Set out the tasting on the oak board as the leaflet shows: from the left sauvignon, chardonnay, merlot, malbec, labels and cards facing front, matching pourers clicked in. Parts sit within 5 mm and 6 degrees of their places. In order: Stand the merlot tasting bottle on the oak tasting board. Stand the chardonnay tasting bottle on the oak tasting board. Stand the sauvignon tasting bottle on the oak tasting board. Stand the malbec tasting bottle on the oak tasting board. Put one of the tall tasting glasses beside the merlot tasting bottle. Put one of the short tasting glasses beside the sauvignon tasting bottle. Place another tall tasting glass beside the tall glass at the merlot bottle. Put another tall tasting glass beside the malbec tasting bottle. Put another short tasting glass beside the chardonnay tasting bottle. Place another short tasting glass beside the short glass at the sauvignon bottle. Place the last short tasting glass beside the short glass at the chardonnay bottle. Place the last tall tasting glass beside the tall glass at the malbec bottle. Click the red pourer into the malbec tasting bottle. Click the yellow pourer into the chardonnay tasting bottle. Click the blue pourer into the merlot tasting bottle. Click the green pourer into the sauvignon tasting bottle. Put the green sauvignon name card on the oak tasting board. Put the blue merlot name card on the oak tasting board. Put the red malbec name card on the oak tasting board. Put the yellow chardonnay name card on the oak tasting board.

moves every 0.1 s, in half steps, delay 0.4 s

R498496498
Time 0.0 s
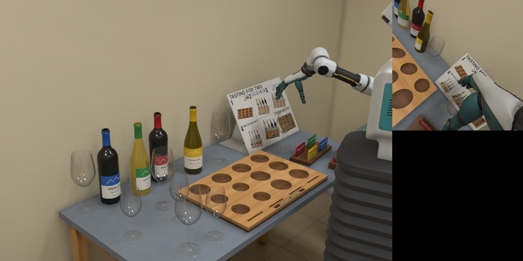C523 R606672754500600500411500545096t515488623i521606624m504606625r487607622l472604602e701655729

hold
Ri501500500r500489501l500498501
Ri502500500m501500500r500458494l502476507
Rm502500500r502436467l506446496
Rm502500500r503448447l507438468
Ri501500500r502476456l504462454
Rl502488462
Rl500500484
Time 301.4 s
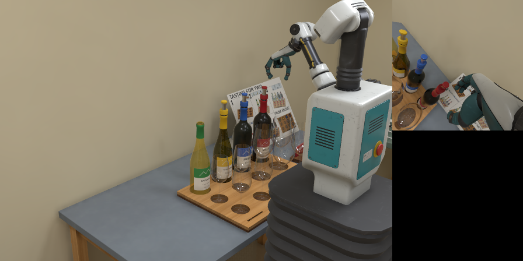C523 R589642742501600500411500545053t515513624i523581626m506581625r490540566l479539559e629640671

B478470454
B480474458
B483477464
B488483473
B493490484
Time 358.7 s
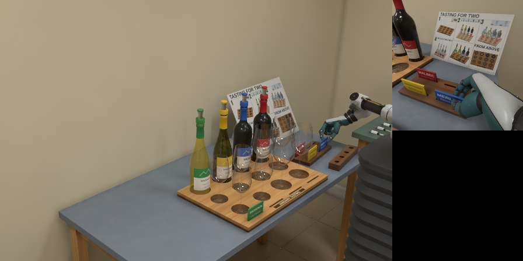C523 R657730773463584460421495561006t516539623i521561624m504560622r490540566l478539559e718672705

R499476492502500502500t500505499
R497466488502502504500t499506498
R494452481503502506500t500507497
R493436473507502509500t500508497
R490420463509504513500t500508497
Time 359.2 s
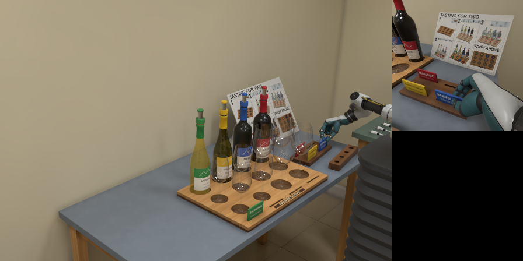C523 R657728773463584460421495561002t517542623i522559624m504559623r490540566l478539559e719672704

R487410452508504517500
R483406448510504519500
R482404446510504519500
R482404446510504519500
R482406446512504519500
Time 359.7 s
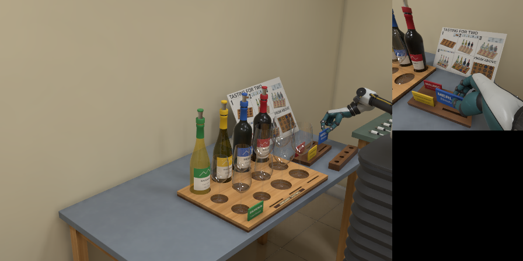C523 R655714767456583466424485563001t517544623i522560624m504559623r490540566l478539559e732674700

R482406446512504519500
R480404444512504519500
R480406446512504519500
R480410446512502519500
R481420450512502517500
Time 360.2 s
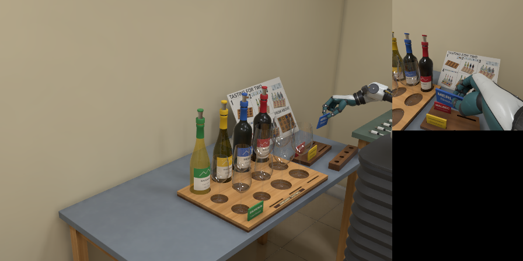C523 R650690754442578476430467563001t517544622i522560624m504559623r490540566l478539559e752668696

R484430458510502515500
R487446468507502511500
R490464479503500506500
R493482487502500504500
R495492493
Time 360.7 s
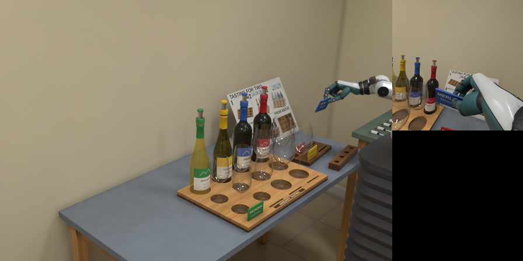C523 R645668742430570486438450561001t517544622i522560624m504559623r490540566l478539559e764657696

hold
hold
hold
hold
hold
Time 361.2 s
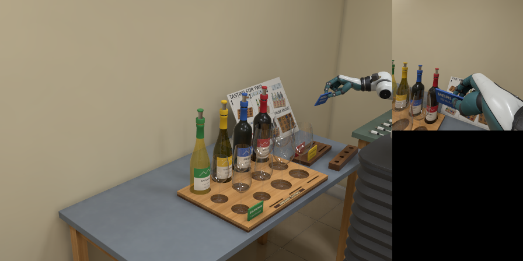C523 R644661738426567488441446560001t517544622i522560624m504559623r490540566l478539559e765655696

R496500502
R496502502
R496500500
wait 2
B499501500
B498506500
B495515500
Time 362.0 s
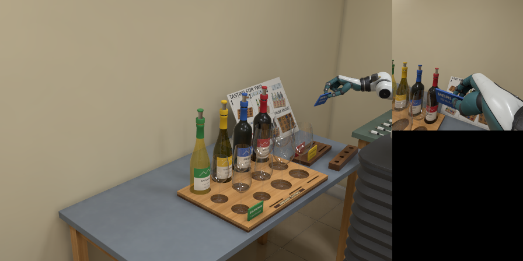C523 R643662739426567488441446560001t517544622i522560624m504559623r490540566l478539559e765656695

B492524501
B488532501
B486539501
B484545501
B482549501
B481551501
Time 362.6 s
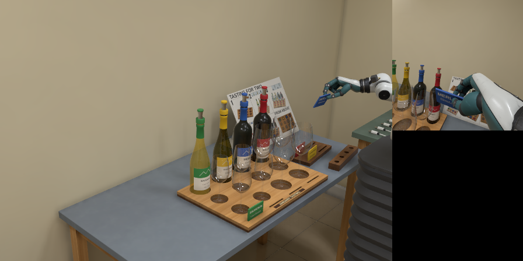C523 R641662734426567488441446560001t517544622i522560624m504559623r490540566l478539559e761657690

B481554501
B481554501
B481553501
B482549501
B484546501
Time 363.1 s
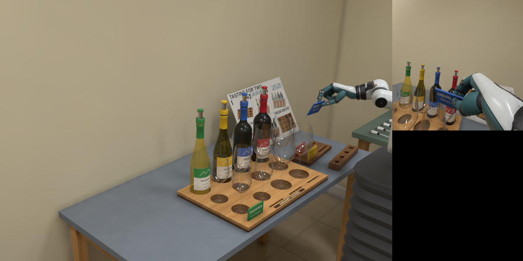C523 R629662708427567487441446559001t517544622i522560624m504559623r490540566l478539559e750657666

B486541501
B488534501
B490526500
B493518500
B497509500
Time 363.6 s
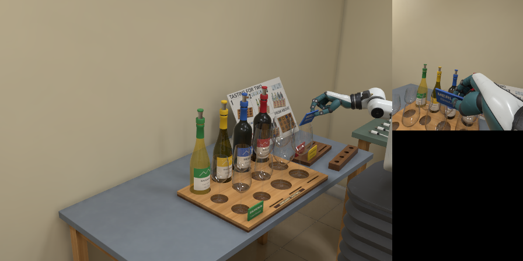C523 R616662681427567487440446559001t517544622i522560624m504559623r490540566l478539559e738656640

hold
hold
hold
hold
hold
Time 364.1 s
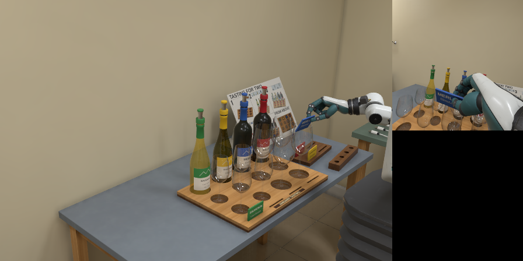C523 R610662668427567487440446559001t517544622i522560624m504559623r490540566l478539559e732656627

hold
hold
hold
hold
hold
